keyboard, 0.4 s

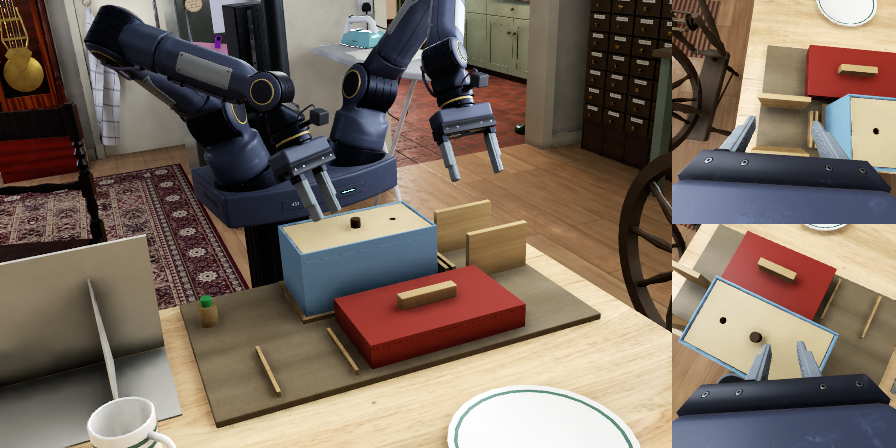R -49 426 1084, 35 89 -29, -63 -1 -78, 36. L 233 412 1200, 19 85 -49, -94 1 -35, 80. Camera 1364, -3 39 92, 100 7 0

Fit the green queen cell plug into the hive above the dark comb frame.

R> a73 f10 s22 k1 e16 l1
